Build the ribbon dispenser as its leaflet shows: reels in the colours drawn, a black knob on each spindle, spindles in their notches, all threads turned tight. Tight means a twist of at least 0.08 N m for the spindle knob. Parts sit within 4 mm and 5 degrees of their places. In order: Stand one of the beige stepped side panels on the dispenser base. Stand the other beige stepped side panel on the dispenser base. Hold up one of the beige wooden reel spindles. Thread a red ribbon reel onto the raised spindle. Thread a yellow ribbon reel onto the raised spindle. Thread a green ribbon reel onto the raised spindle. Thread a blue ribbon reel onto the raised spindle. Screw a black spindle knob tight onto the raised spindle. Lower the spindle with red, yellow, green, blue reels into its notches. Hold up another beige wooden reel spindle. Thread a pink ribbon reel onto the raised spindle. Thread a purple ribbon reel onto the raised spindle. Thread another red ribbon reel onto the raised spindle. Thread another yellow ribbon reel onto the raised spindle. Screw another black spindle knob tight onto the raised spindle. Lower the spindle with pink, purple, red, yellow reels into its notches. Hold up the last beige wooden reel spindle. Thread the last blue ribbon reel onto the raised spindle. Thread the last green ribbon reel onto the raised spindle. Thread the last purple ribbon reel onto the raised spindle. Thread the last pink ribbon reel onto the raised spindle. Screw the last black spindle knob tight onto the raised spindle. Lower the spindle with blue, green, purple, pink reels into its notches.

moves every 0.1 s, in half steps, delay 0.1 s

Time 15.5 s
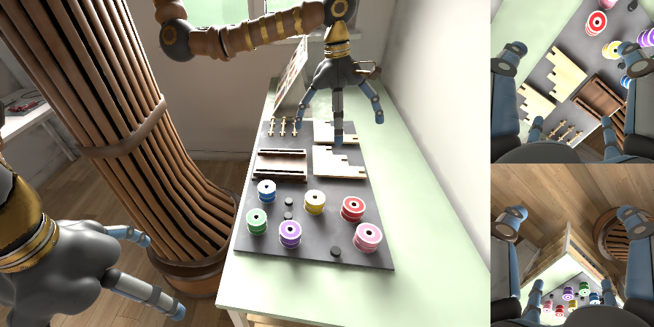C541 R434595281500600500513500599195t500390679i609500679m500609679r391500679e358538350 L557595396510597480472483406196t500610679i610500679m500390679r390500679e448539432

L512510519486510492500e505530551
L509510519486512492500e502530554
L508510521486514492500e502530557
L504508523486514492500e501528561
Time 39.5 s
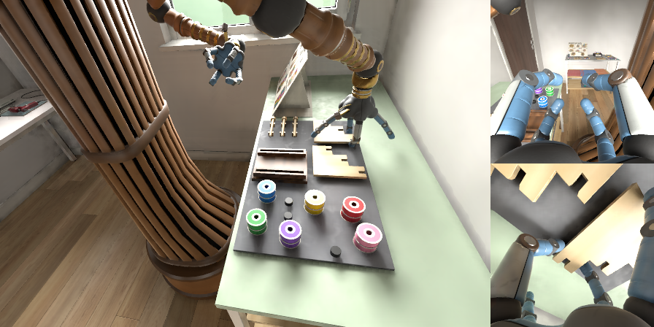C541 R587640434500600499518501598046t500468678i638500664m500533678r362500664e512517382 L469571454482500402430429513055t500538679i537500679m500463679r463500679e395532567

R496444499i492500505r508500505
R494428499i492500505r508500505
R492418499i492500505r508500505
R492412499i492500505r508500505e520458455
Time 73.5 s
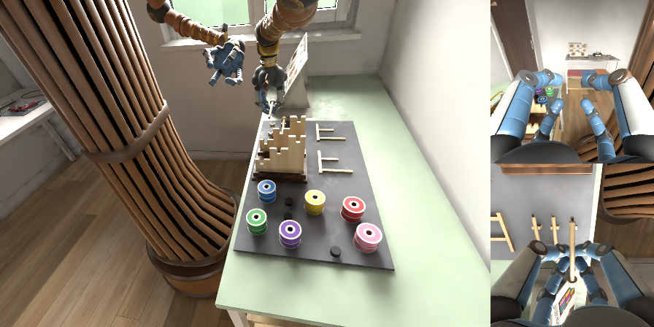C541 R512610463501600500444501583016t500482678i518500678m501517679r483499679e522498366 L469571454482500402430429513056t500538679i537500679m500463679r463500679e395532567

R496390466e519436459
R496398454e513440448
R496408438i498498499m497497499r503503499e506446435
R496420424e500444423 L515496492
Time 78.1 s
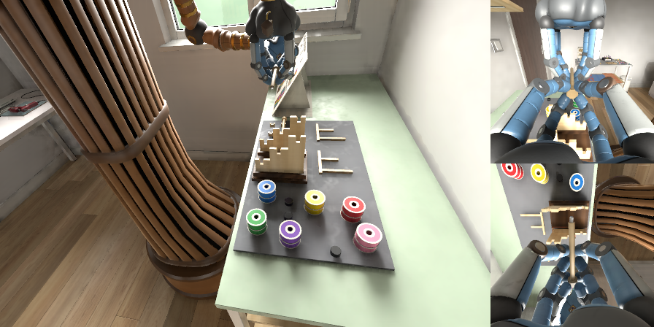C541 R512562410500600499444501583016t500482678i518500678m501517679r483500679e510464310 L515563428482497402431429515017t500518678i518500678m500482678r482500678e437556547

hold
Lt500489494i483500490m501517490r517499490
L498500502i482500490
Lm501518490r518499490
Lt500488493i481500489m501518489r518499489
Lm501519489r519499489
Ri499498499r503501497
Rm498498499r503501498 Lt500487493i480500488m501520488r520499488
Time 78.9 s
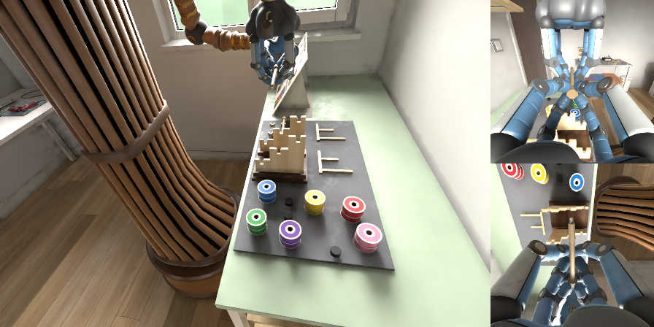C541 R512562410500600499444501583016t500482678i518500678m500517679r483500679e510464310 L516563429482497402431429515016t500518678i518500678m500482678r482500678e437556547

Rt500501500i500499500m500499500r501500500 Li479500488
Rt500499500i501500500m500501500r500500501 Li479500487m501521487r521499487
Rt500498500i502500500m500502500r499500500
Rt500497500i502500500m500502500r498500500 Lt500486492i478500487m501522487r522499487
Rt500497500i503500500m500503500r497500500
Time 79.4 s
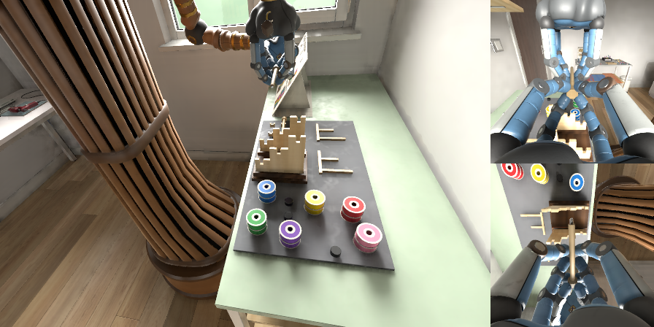C541 R512562410500600499444501583019t500480678i519500678m500519679r482500679e510464310 L516563429482497402431429515016t500518678i518500678m500482678r482500678e437556547

Rt500494500i506500500m500507500r492500500
Rt500489501i511500501m500512500r487500500
Rt500484501i516500501m500516500r484500500
Rt500482501i518500501m500518500r482500500
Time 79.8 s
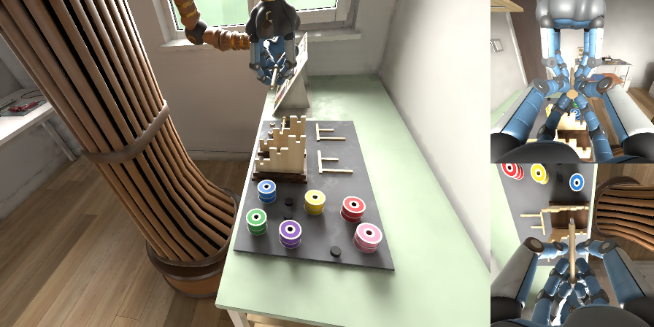C541 R512562410500600499444501583036t500471679i527500678m500527679r473500679e510464310 L516563429482497402431429515016t500518678i518500678m500482678r482500678e437556547

Rt500482500i519500500m500519500r481500500
Rt500485500i517500500m500517500r483500500
Rt500492500
hold
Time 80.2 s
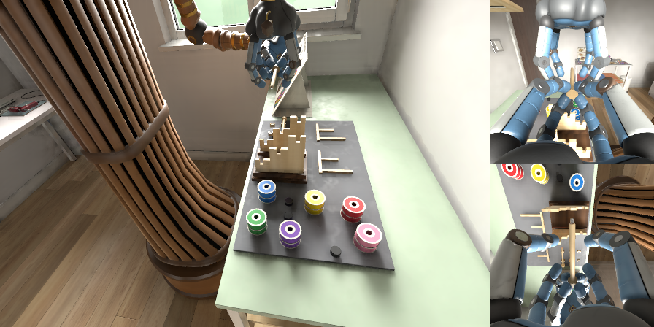C541 R512562410500600499444501583079t500450679i548500679m500548679r452500679e510464310 L516563429482497402431429515016t500518678i518500678m500482678r482500678e437556547

Rt500499500
hold
R495498495
R492498469
R488500441e463484448
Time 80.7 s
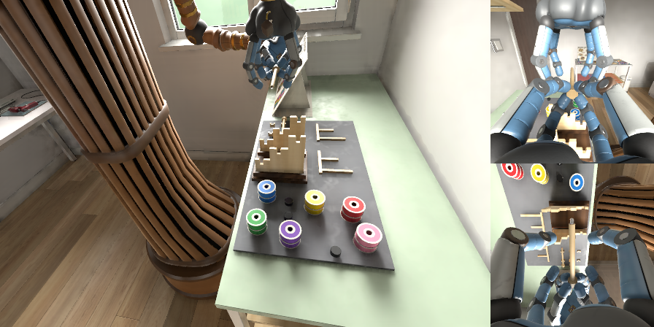C541 R512562409500600499443501583084t500448679i552500679m500552679r448500679e508464307 L516563429482497402431429515016t500518678i518500678m500482678r482500678e437556547

R483500415e444476429
R479500404
R483502397
R493510400
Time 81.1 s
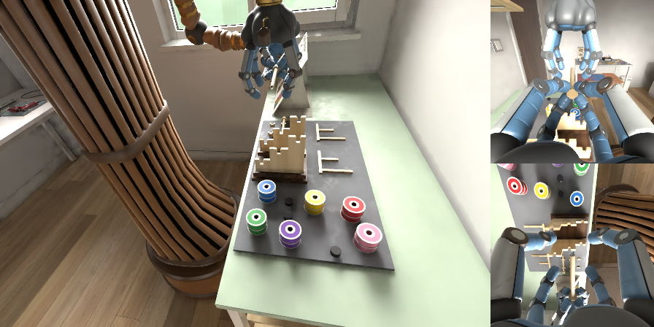C541 R509562390500600500444501583084t500448679i552500679m500552679r448500679e493459290 L515563429482497402431429515016t500518678i518500678m500482678r482500678e437556547

R521532413
R553554429e464510472 Le503502496
R573568444e489524491 Li478500486r522498486
R583574455e505534505 Le506498503
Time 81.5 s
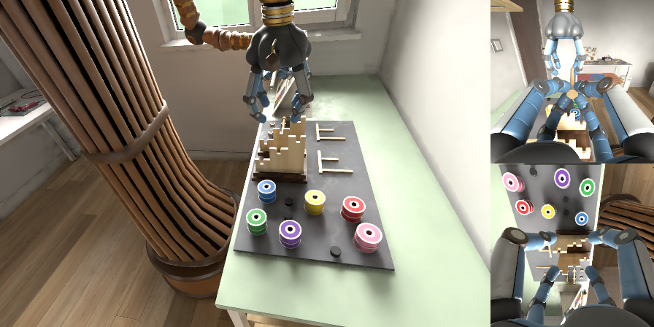C541 R516571371500600500443500582084t500448679i552500679m500552679r448500679e483461282 L515563428482498402431429515016t500518678i518500678m500482678r482500678e437556547

R583576459e514540512
R583576459e516544516
R583574459e516546518
R583574459e519548522
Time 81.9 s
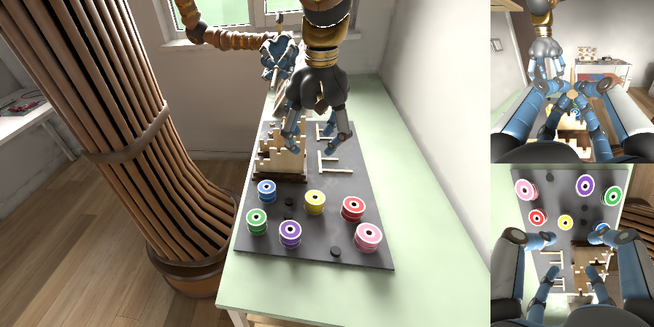C541 R535588362499600500444500583084t500448679i552500679m500552679r448500679e486470285 L516563429482498402431429515016t500518678i518500678m500482678r482500678e437555548

R583574459e522552527
R582576461e524550531
R574580468
R561582474
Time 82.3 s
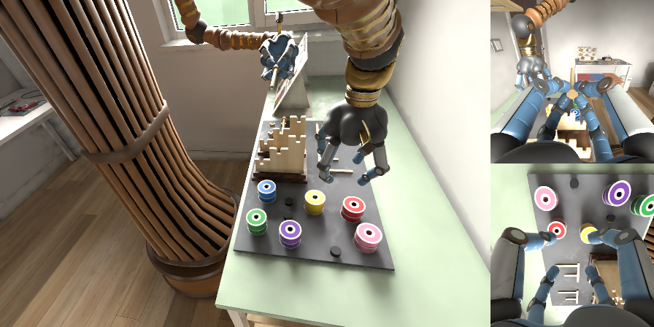C541 R553606352499600500443499583084t500448679i552500679m500552679r448500679e491482291 L516563428482498402431429515016t500518678i518500678m500482678r482500678e437556548

R534576485
R510566497e510544527
R500538502
R498510502
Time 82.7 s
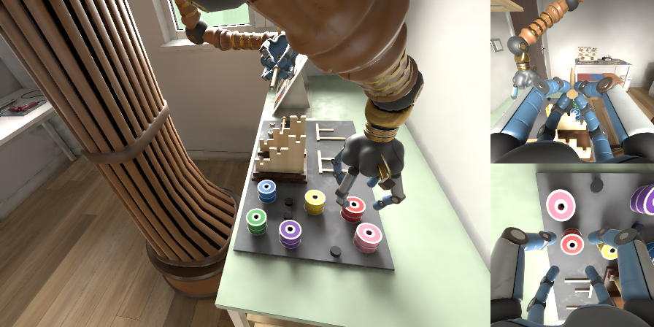C541 R560622349499600500444500583084t500448679i552500679m500552679r448500679e493491297 L516563429482498402431429515016t500518678i518500678m500482678r482500678e437555548

hold
L498498500
hold
hold
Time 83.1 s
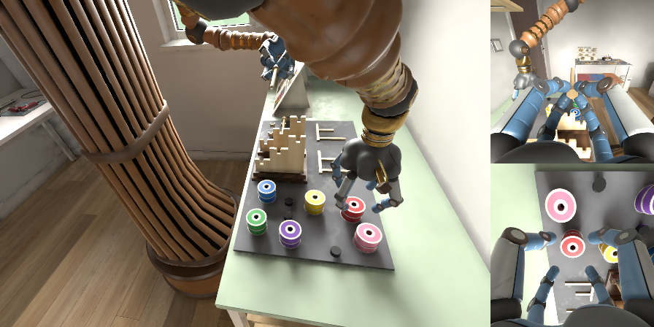C541 R560622349500600499444500583084t500448679i552500679m500552679r448500679e493491297 L516563429482497402431429515016t500518678i518500678m500482678r482500678e437555548

R499498504
R499496504
hold
hold
hold
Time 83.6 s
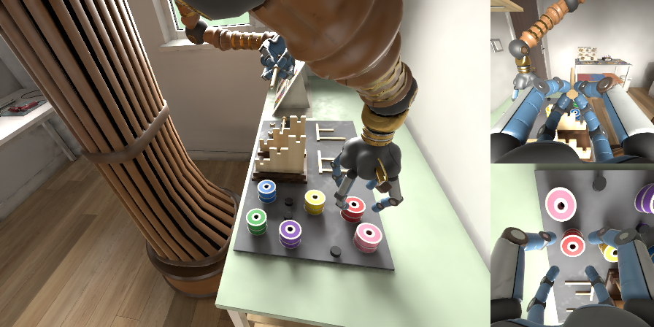C541 R560622350500600499444501583084t500448679i552500679m500552679r448500679e493491297 L516563429482497402431429515016t500518678i518500678m500482678r482500678e437555548

R498520502t500505500i495500500m500494500r505500500
R496542502
R496546503t500505500i495500500m500494500r505500500
R498538500t500505500i495500500m500494500r505500500
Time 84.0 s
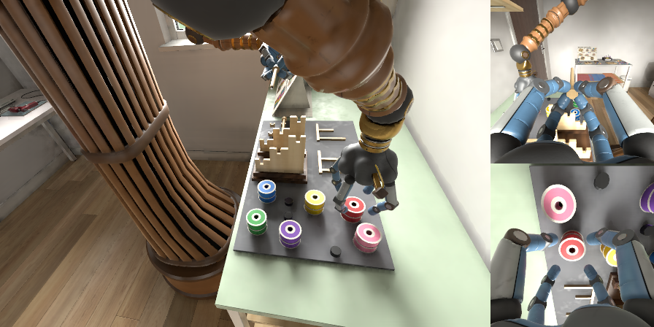C541 R560629350500600500444500583074t500453679i547500679m500547679r453500679e493496299 L516563429482497402431429515016t500518678i518500678m500482678r482500678e437555548

R498530500t500505500i495500500m500494500r505500500 Lm502522486
R498522500t500505500i495500500m500494500r505500500
Rt500505500i495500500m500494500r505500500
R498502500t500505500i495500500m500494500r505500500
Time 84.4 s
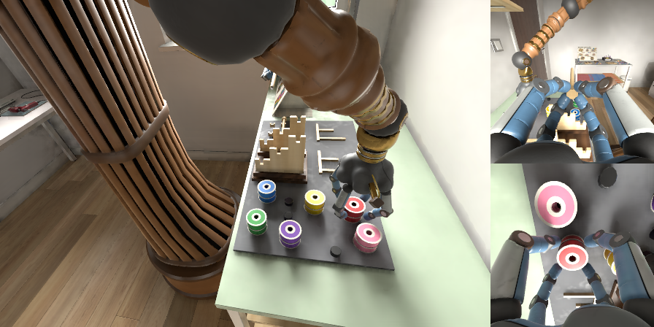C541 R560635350500600500444500583061t500459679i542500679m500540679r458500679e493500301 L516563429482497402431429515016t500518678i518500678m500482678r482500678e437555548

Rt500505500i495500500m500494500r505500500
R498498500t500505500i495500500m500494500r505500500
Rt500501500i495500500m500499499r505500500
Ri499500500r505500500
Rt500505498i495500498m500492497r504500498
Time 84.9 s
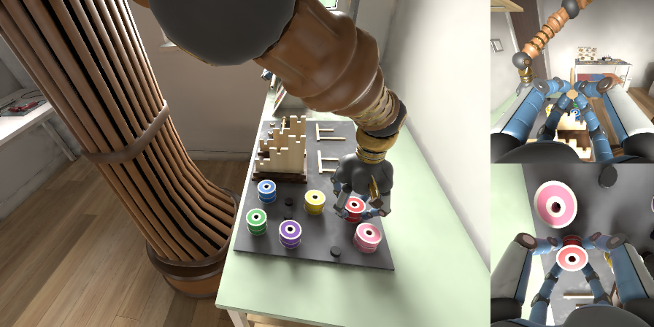C541 R560635350500600499444500583055t500462679i538500680m500537679r464500680e493500301 L516563429482497402431429515016t500518678i518500678m500482678r482500678e437555548

R498494500t500510496i489500495m500485495r510500495
R498474500t500514494i482500492m500479492r516500492e505480495
R498448500t500514494i481500492r518500492e504464485
R492426503504502501500r517501493e494458472
R485416506512504502500e481458460
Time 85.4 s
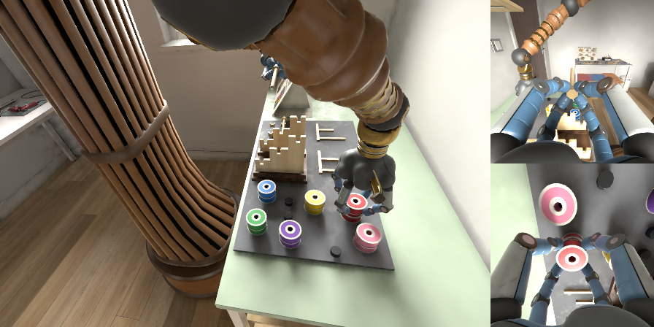C541 R560627350500600500444500583051t500464679i536500678m500535679r465499678e493493297 L516563429482497402431429515016t500518678i518500678m500482678r482500678e437556548

R471418510523508505500i483500493e457470447
R455426514535514508500e434490440
R447436515542516511500
R448446517544516510500
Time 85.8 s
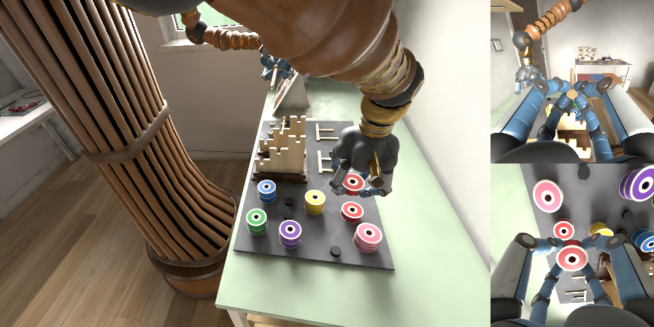C541 R553610353498598519451482585051t500464679i536500678m500535679r465500678e479489284 L516563429482497402431429515016t500518678i518500678m500482678r482500678e437555548

R448450519546518510500
R448450519546518510500
R446450521544516510500e410542471
R446450521544516510500e411546479
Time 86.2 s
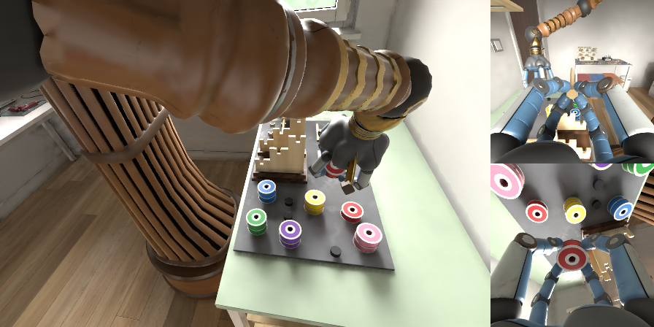C541 R541598358496587550464452580051t500464679i536500678m500535679r465500678e459496275 L515563428482498402431429515016t500518678i518500678m500482678r482500678e437555548

R446450521546516510500e406554488
R446450521546516510500e403560497
R446452521546518510500e404562504
R447452523546516510500e405562512
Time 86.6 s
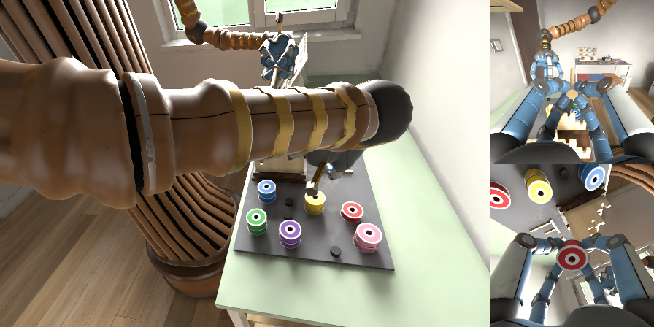C541 R530587363498566575478427564051t500464679i536500678m500535679r465500678e437507273 L515563428482498402431429515016t500518678i518500678m500482678r482500678e437556548

R447452523543516508500e406562520 Li477499486r522498487
R447452523543516508500e405560527
R445452525546516510500e407560532
R445452525546516510500e408558540
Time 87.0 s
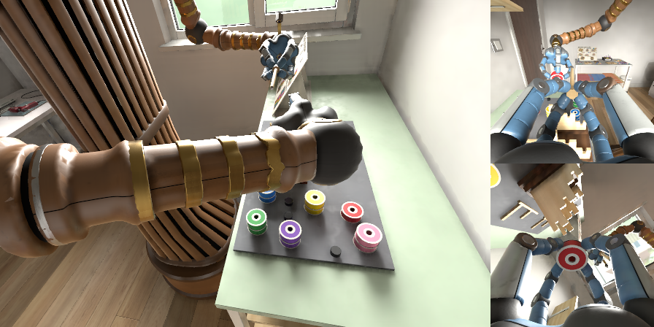C541 R519575368506539592490409540051t500464679i536500678m500535679r465500678e415519278 L515563428482498402431429515016t500518678i518500678m500482678r482500678e437556548

R447452527545516508500e409556546
R450454531543516508500
R463466543533512508500
R480478551521506503500
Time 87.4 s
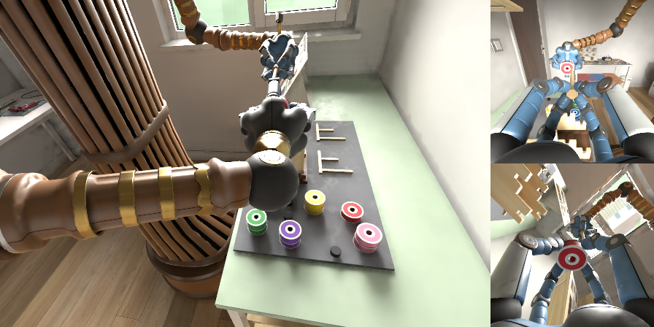C541 R508564375517510598500401510051t500464679i536500678m500535679r465500678e397530288 L515563428482498402431429515016t500518678i518500678m500482678r482500678e437556548

R496488549512502500500
R503496540i482499493m501480492e511512509
R501500524e512502498
Re506500499
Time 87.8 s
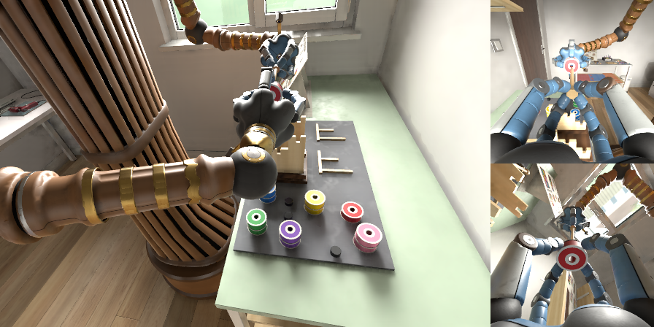C541 R508562384518503598500400503051t500464679i536500679m500535679r465500678e397533291 L516563429482497402431429515016t500518678i518500678m500482678r482500678e437556548

hold
hold
hold
hold
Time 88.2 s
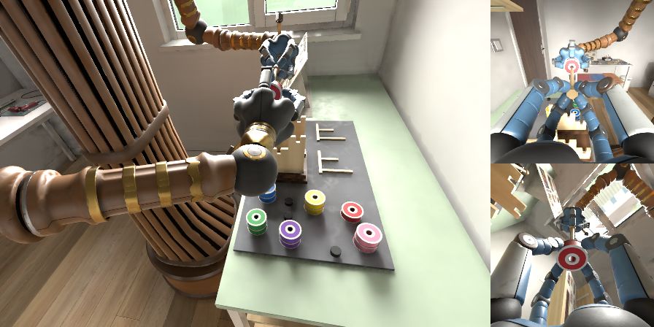C541 R507562384518503598500400503051t500464679i536500679m500535679r465500678e397533291 L515563428482498402431429515016t500518678i518500678m500482678r482500678e437556548

R501500508502498500500
R502500516504496499500
R500500518
R500500518
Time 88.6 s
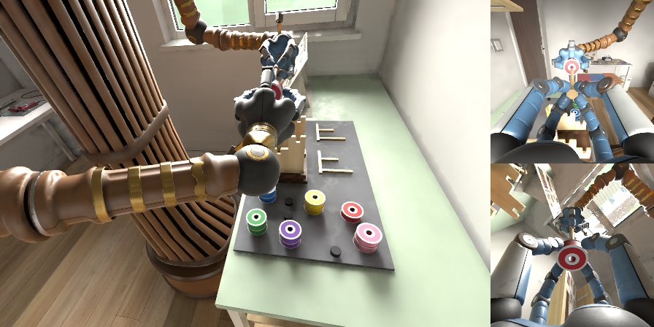C541 R508562386517501599500400501051t500464679i536500679m500535679r465500678e399535292 L516563428482498402431429515016t500518678i518500678m500482678r482500678e437556548

R500500518
R501498520
R501498522
R501500526
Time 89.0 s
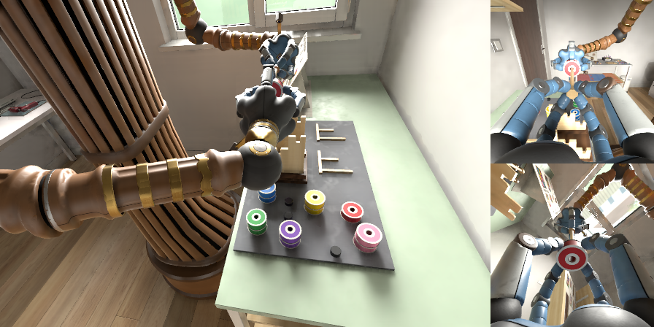C541 R509562390517501599500400501051t500464679i536500679m500535679r465500678e400536293 L515563428482497402431429515016t500518678i518500678m500482678r482500678e437556548

R502500528
R503498526
R502498516
hold
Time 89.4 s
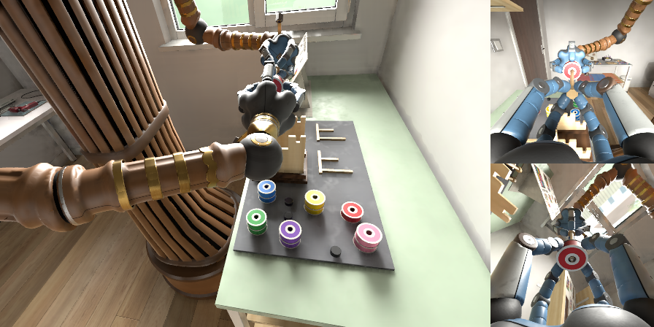C541 R510563395517501599500400501051t500464679i536500679m500535679r465500678e402538294 L516563428482497402431429515016t500518678i518500678m500482678r482500678e437556548

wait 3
Rt500510496i486499494m501485494r513501495
Rt500503499i495500498m500495498r504500498
Rt500499500i501500500m500501500r499500500
Rt500499500i501500500m500501500r499500500
Rt500498500i502500500m500502500r498500500
Rt500498500i502500500m500502500r498500500
